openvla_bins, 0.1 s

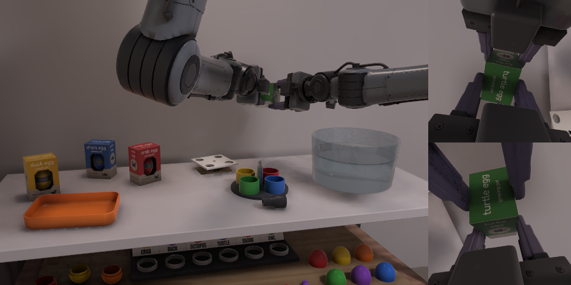R 175 -131 1110, -47 1 89, 13 -99 8, 50. L 125 -140 1071, 37 3 93, -9 100 1, 50. Base. Camera 371, 0 -97 -25

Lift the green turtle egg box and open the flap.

128 128 128 128 128 128 127 128 128 128 128 128 128 131 128 128 128
